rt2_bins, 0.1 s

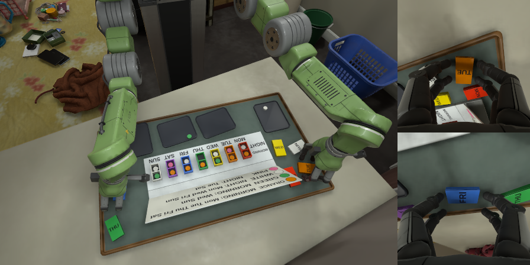R 598 -320 27, -4 -32 -95, 99 -13 0, 73, tips 19 -45 147, 18 44 146, -18 45 147, -18 -44 146. L 669 301 24, 0 1 -100, 94 -33 -1, 48, tips 18 32 147, 18 -32 147, -18 -32 147, -18 31 146. Base. Camera 810 -107 666, -48 12 -87, 23 97 0

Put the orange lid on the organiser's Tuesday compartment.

0 128 128 128 128 128 128 108 128 128 128 128 128 128 128 128 128 128 128 128 128 128 128 128 128 128 158 128 128 128 128 128 128 128 128 128 128 128 128 128 128 128
